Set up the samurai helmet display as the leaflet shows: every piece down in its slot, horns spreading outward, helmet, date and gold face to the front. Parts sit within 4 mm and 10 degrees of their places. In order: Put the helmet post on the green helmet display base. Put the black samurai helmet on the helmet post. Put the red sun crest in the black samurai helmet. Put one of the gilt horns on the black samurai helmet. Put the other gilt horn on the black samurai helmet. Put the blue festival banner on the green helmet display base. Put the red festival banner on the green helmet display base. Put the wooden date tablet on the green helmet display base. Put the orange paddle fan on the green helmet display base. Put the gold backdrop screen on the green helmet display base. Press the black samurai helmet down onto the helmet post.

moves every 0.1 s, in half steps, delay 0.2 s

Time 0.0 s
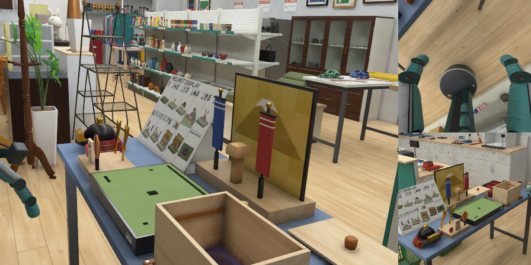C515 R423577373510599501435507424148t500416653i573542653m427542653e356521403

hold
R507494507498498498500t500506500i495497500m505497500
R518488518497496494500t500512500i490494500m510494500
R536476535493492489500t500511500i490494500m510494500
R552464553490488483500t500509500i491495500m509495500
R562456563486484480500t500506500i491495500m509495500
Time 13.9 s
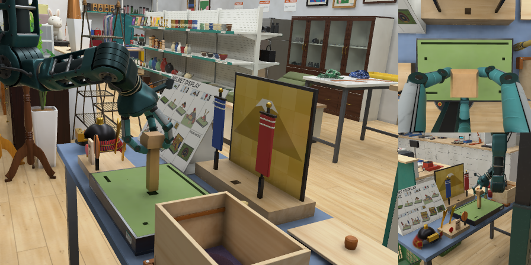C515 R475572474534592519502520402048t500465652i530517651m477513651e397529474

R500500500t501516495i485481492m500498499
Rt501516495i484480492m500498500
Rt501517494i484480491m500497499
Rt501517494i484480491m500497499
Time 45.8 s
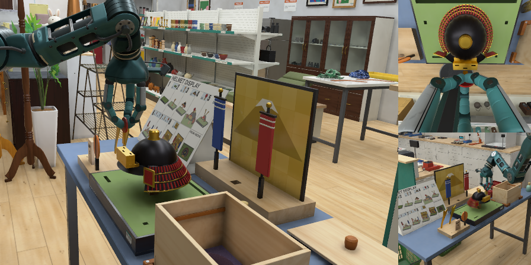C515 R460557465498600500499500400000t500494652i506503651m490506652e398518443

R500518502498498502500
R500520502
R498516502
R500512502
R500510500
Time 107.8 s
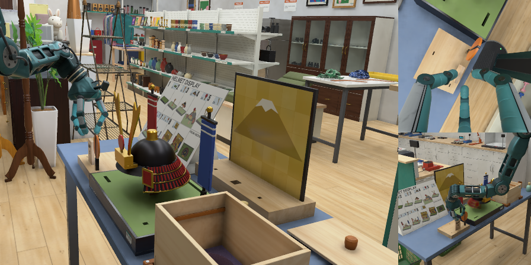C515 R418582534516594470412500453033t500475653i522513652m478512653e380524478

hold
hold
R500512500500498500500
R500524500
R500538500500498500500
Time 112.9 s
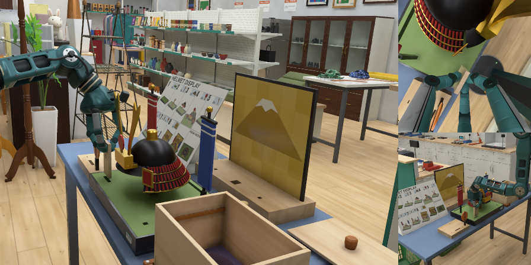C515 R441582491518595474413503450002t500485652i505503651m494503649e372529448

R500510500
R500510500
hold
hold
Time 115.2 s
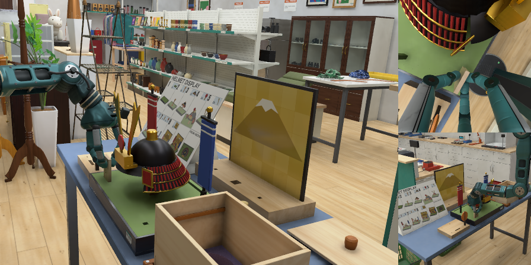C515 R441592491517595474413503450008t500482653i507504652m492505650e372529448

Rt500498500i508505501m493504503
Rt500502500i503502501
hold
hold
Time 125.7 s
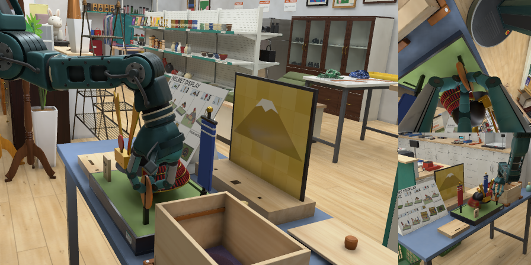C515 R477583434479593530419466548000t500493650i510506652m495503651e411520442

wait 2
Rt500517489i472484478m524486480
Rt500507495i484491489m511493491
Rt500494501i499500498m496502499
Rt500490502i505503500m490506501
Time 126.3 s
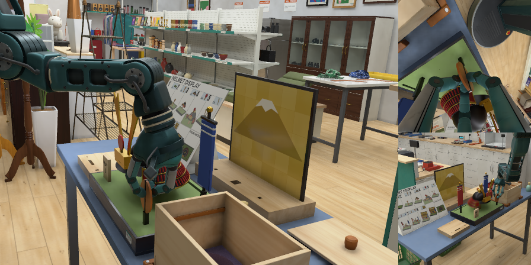C515 R477585434480593530419467548000t500493650i510506652m495503651e411520442

Rt500489503i505503501m489506503
Rt500491503i505503501m490506503
Rt500497501i502501501m497502502
Rt500501500m501500500
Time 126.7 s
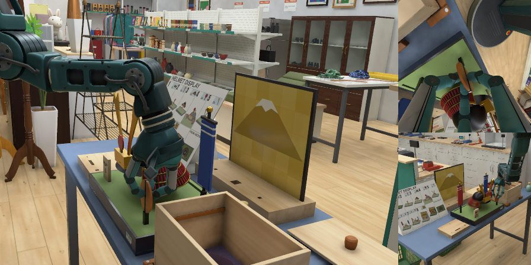C515 R477585434480593530419467548014t500484652i513508652m487507651e411520442

hold
hold
hold
R500484500t500495500i504502500m496502500
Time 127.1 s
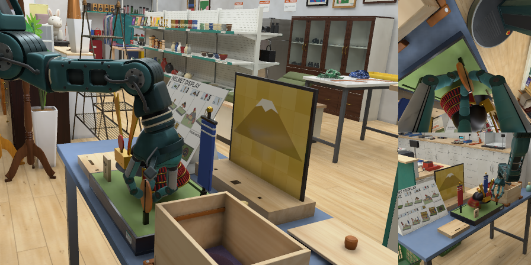C515 R477585434480593530419467548019t500482653i516509653m484509653e411520442

R500464500t500498500i501501500m498501500
R502438502498500498500t500493500i506503500m494503500
R503418506497500496500
R510402519494502487500
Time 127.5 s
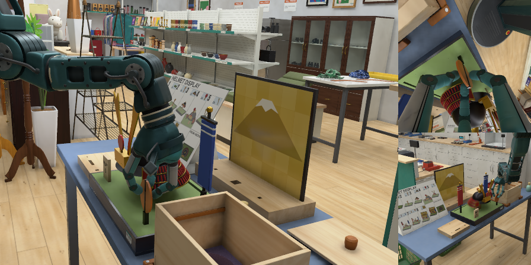C515 R477582434480593530419467548024t500480653i517510653m483510653e411520442

R518394533489502476500
R529394544484502468500
R533398555481502463500
R537402559481502461500
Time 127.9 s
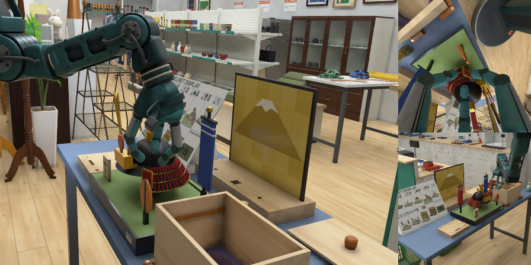C515 R480563437490596525417478551033t500475653i521512653m479512653e409522444

R537404559481502461500
R533412553482502465500
R529426544484502470500
R522444533489502478500
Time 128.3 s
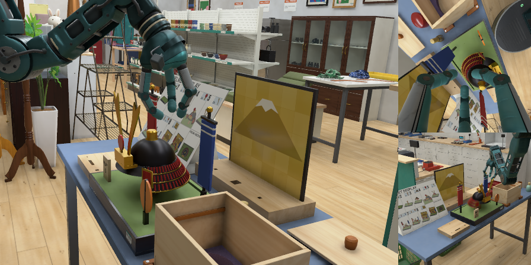C515 R487542448517598511416508553033t500475653i522512653m479512653e407523451

R515464522492502487500
R509482511497500494500
hold
hold
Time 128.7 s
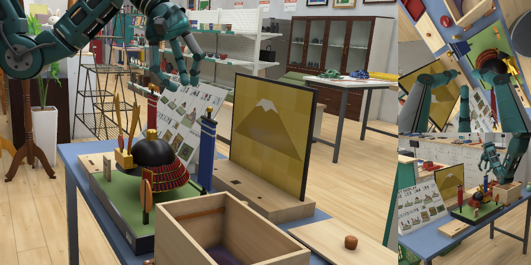C515 R492530455533594502420527553033t500475653i522512653m479512653e409522456

hold
hold
hold
B503500500
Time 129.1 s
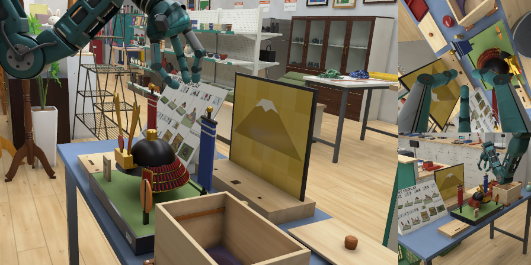C515 R493529456534594502420528553033t500475653i522512653m479512653e409522456

B513500500
B527500501
B541500505
B552501509
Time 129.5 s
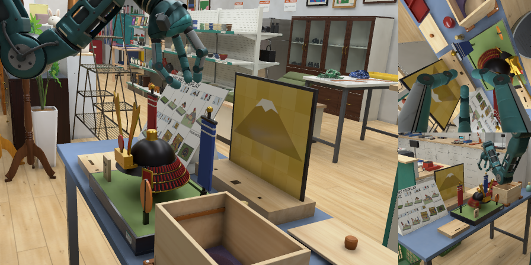C515 R495529455534594502421528554033t500475653i522512653m479512653e410522457

B560501508
B564502507
B563502505
B558502504
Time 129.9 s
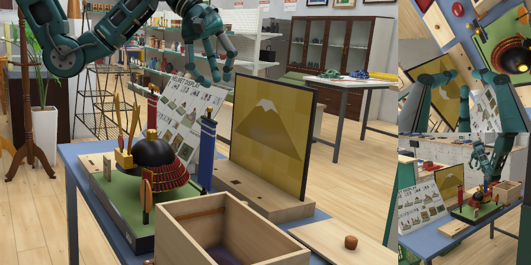C515 R513529470534594502420528554033t500475653i522512653m479512653e426522470

B550502502
B539502501
B526502500
B512502498
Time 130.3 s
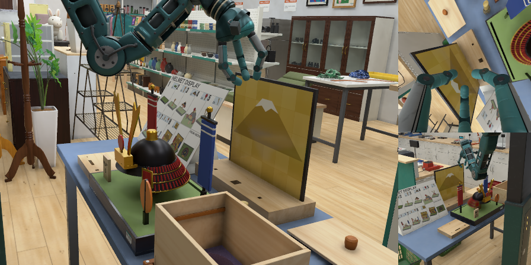C515 R531529486534594502420528553033t500475653i522512653m479512653e445522485

hold
hold
hold
hold
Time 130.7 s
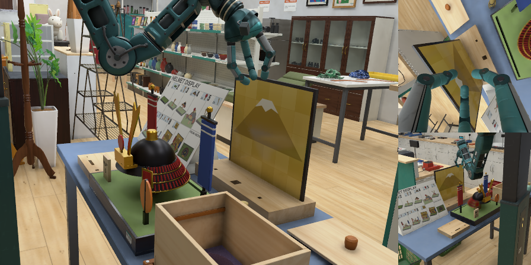C515 R534529489534594502420528553033t500475653i522512653m479512653e450522490

hold
hold
hold
hold
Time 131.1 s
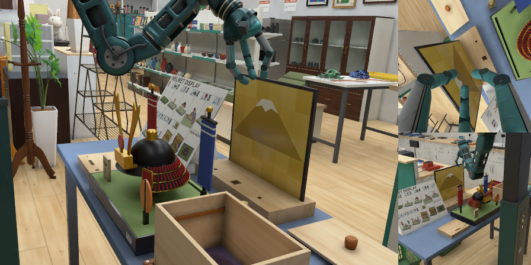C515 R534529489534594502420528553033t500475653i522512653m479512653e450522490

R505486509496500501500 B500500500
R519474527489502505500
R539472555480502512500
R554478578472504516500
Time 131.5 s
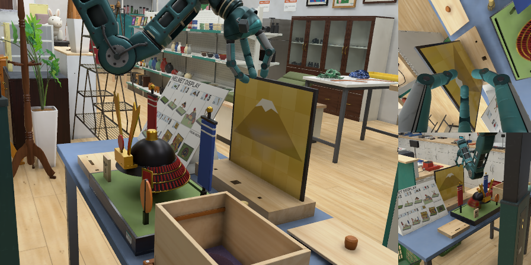C515 R534527489533594500420528553033t500475653i522512653m479512653e451521490

R561488589467504518500
R557500588468504516500
R542508566474502513500
R527510544485502508500
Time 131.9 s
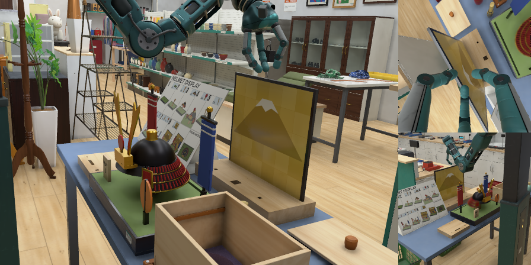C515 R545524504522596480418529549033t500475653i522512653m479512653e465511502

R514508518494502503500
hold
hold
R498500500
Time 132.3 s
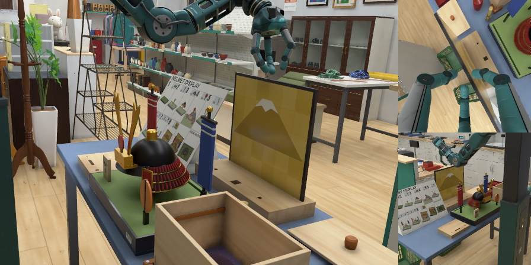C515 R550526512516594470417530548033t500475653i522512653m479512653e471502512

R500502500
R502514502
R506526503500500502500
R506542503
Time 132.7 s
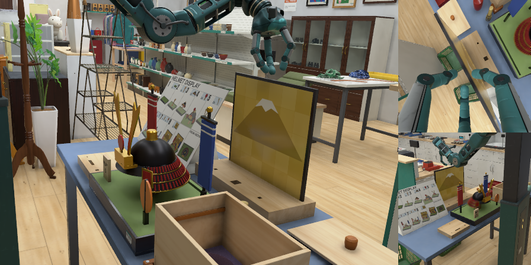C515 R550526512517594470417530548033t500475653i522512653m479512653e471503511

R506548503t500504500i496498500m503498500
R502546500t500506500i495497500m505497500
R500534500i495497500
R498518500t500506500i494497500m505497500
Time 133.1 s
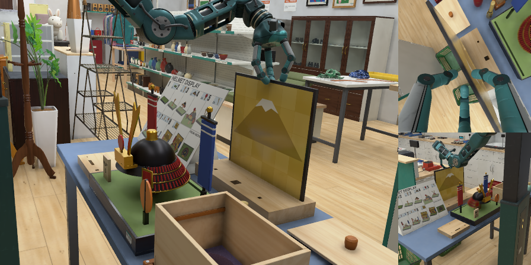C515 R551534513516594470417529548030t500477653i520512653m480512653e471503511

Rt500506500i494497500m505497500
Rt500506500i494497500m505497500
Rt500506499i494497499m505497499
Rt500506500i498499499m505497500
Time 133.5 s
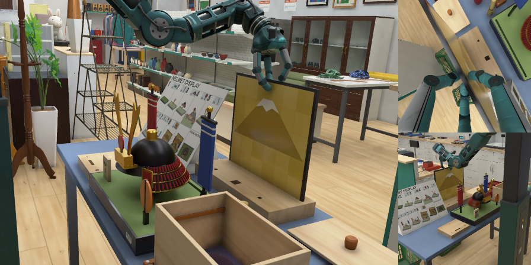C515 R551538513516594470417529548016t500484653i514508653m486508653e470504511

Rt500506500m501499500
Rt500506500
Rt500505499i497498498m502499499
Rt500511493i485491491m514492492
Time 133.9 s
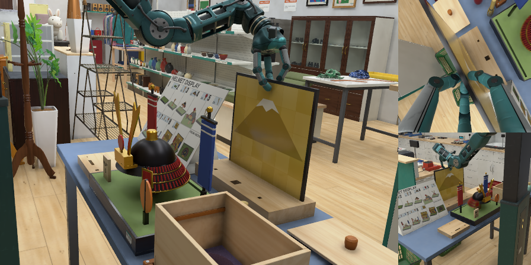C515 R551538513516594470417529548010t500489654i514508654m489506653e470504511

Rt500519487i473485482m524486483
Rt500524482i466480473m529483475
Rt500523484i466481474m527484477
Rt500522485
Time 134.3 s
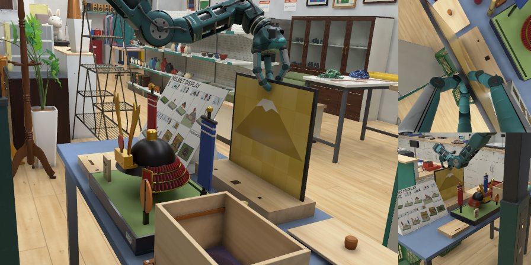C515 R551538512516594470417529548002t500494651i513508653m494503650e470505511

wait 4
R500496502
hold
hold
R500496500
hold
R500490500
R500478500
R500462500
R498448500
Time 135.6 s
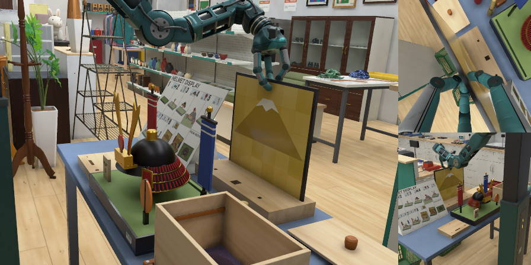C515 R551538513515594470417529548002t500494651i513508653m494503650e470504511

R498448500
R498458502498498500500
R498472500
R500486500
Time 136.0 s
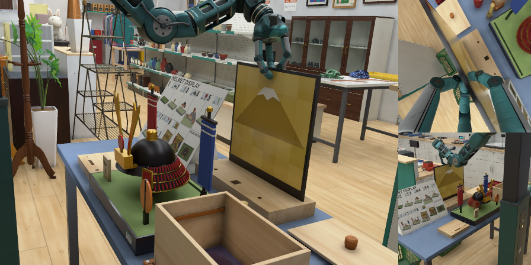C515 R551529513516594470417529548002t500494651i513508653m494503650e471502512

hold
hold
hold
hold
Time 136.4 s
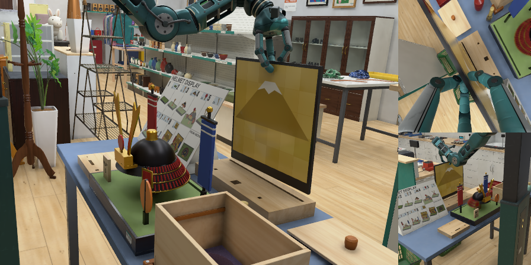C515 R551526513516594469417529547002t500494651i513508653m494503650e472501512

hold
R496498499
hold
R498498500
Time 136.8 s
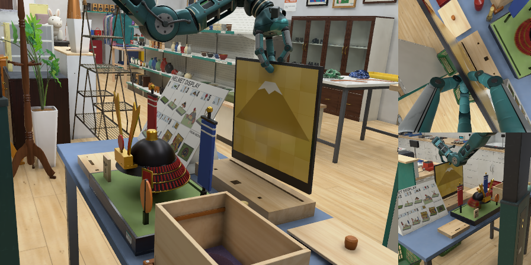C515 R551526513516594469417529547002t500494651i513508653m494503650e472501512

hold
hold
R496496498
R493494495
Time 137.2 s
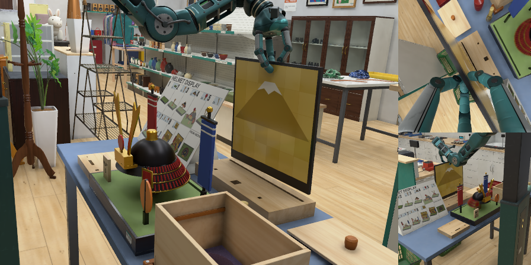C515 R551526513516594469417529547002t500494651i513508653m494503650e472502512

R483492490
R476490485
R464488479
R455488474
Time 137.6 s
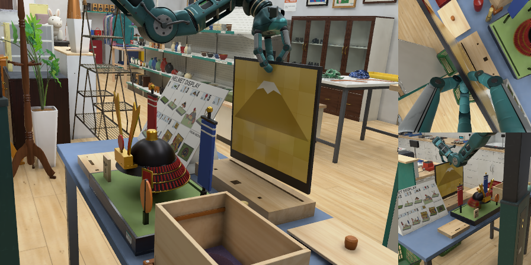C515 R550525512516594469417530547002t500494651i513508653m494503650e471503511

R442488468
R430488463
R421490459500500500500
R413492456
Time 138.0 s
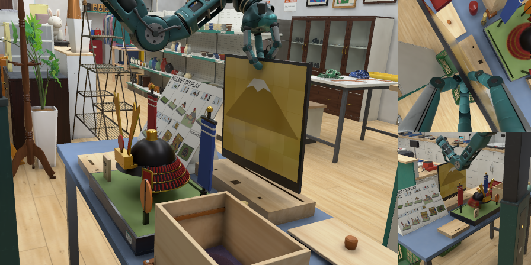C515 R541523506516594470417530547002t500494651i513508653m494503650e466509508

R409494458
R408498460
R416502465
R423504468
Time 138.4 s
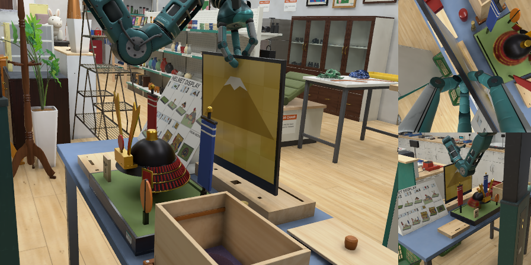C515 R524522498517594470417530547002t500494651i513508653m494503650e455517503

R435504473
R444504479
R460504485
R471506488
